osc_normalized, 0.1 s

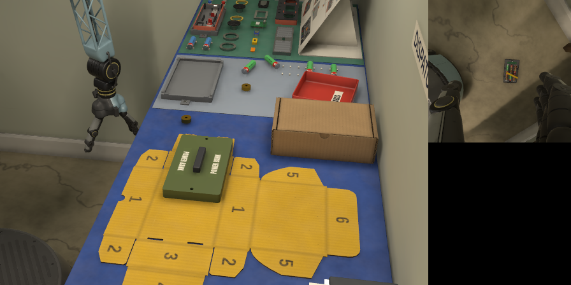R 551 341 470, 0 0 -100, 99 17 0, 152, tips 0 -93 176, 30 91 178, 0 91 178, -30 91 178. Base. Camera 179 -1348 1610, 34 75 -57, 91 -41 0

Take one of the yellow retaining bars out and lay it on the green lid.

[0.034, -0.023, -0.143, 0.002, 0.001, 0.007, -1.00, 0.000, 0.000, 0.000, 0.000, 0.000, 0.000, 0.000, 0.000, 0.000, 0.000, 0.000, 0.000, 0.000, 0.000, 0.000]
